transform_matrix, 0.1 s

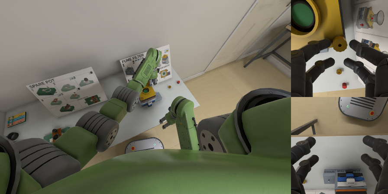R 233 -191 179, 0 0 -100, -26 97 0, 79, tips 18 -48 147, 18 47 146, -18 48 147, -18 -48 147. L 561 -135 158, 0 0 -100, 100 7 0, 31, tips 18 24 147, 18 -23 147, -18 -16 145, -18 16 145. Base. Camera 95 -12 856, 44 -7 -89, -17 -99 0
right matrix: -0.966 -0.257 0.004 0.233 -0.257 0.966 0.003 -0.191 -0.005 0.002 -1.000 0.179; gripper: 0.079; thumb: 0.018 -0.048 0.147; index: 0.018 0.047 0.146; middle: -0.018 0.048 0.147; ring: -0.018 -0.048 0.147
left matrix: -0.070 0.998 -0.003 0.561 0.998 0.070 0.004 -0.135 0.005 -0.002 -1.000 0.158; gripper: 0.031; thumb: 0.018 0.024 0.147; index: 0.018 -0.023 0.147; middle: -0.018 -0.016 0.145; ring: -0.018 0.016 0.145
base: 0.000 0.000 0.000

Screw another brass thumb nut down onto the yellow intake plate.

right matrix: -0.966 -0.257 0.005 0.233 -0.257 0.966 0.002 -0.191 -0.006 0.001 -1.000 0.179; gripper: 0.080; index: 0.018 0.048 0.146
left matrix: -0.531 0.848 -0.005 0.569 0.848 0.531 0.004 -0.132 0.006 -0.002 -1.000 0.158; gripper: 0.032; thumb: 0.018 0.024 0.146; index: 0.018 -0.025 0.147; middle: -0.018 -0.023 0.147; ring: -0.018 0.023 0.147
